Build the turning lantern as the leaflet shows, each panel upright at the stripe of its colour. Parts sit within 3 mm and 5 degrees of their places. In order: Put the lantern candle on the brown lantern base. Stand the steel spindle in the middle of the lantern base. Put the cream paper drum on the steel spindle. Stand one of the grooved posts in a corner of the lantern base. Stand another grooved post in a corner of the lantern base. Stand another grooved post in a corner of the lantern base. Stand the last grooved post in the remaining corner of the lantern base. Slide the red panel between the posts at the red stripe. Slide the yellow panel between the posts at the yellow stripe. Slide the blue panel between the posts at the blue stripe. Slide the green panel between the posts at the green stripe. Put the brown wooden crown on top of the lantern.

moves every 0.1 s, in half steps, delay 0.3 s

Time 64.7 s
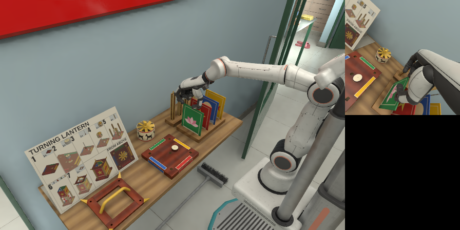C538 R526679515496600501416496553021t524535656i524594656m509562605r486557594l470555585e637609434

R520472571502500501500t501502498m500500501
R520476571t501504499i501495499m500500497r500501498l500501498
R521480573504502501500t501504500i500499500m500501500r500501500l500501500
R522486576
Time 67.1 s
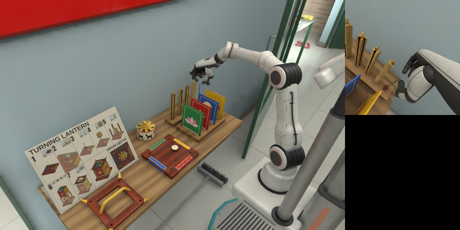C538 R548691585493600505417492555013t524542654i525592657m509562605r486557594l470556584e620617472

hold
R501498496
R499498496
hold
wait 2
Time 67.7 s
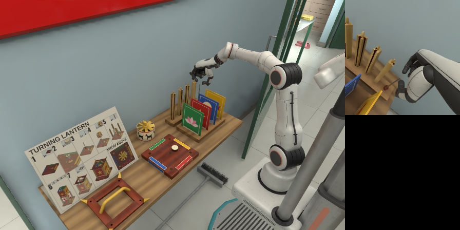C538 R548690585493600505417491555013t524542654i525592657m509562605r486557594l470556584e620617472

R503508497t500504500i500495500
R504520495
R503530497i500495500
R503532499501498498500t500502501i501495500
R503528499i501495500
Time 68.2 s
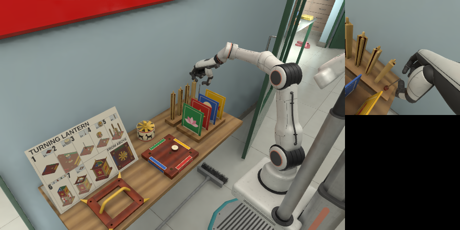C538 R548693584493600505417492555009t524545654i525589657m509562605r486557594l470556584e620617472

R503518499500500500500t500503500i501495500
R503506497t500504500i500495500
Rt500504500i500495500
R501498498t500504500i500494500
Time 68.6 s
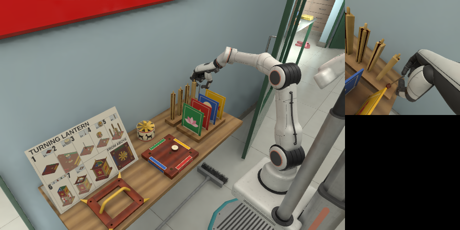C538 R548699584494600504416492554005t524547655i526584657m509562605r486557594l470556584e619617473

Rt500504500i501494500
Rt500504499i501495499
Rt500500499i500499499
Rt501503498i501496497m500500499r500500499l501500499
